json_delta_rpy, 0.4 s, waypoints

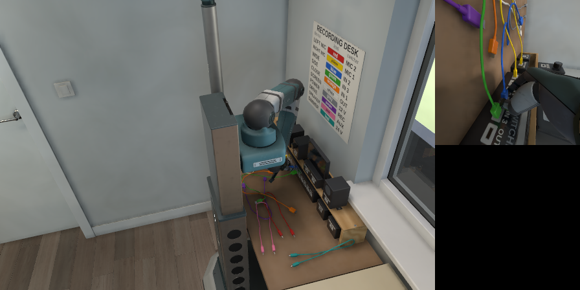R 306 220 45, 74 -1 -67, -1 100 -2, 2, tips 18 39 122, 14 68 126, 6 45 63. Base. Camera -251 -996 1219, 11 79 -60, 97 -21 -9

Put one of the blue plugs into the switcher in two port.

{"arm": {"position": {"x": 3.3, "y": -1.2, "z": 4.3}, "rotation": {"roll": 0.3, "pitch": -0.4, "yaw": -0.8}, "grip": 0.03, "thumb": {"thumb_x": 0.0, "thumb_y": -0.6, "thumb_z": -0.5}, "index": {"index_x": 0.1, "index_y": 1.1, "index_z": 0.0}, "middle": {"middle_x": 0.0, "middle_y": 0.2, "middle_z": 0.1}}, "base": {"forward": 0.1, "left": 0.0, "turn_left": 0.0}}
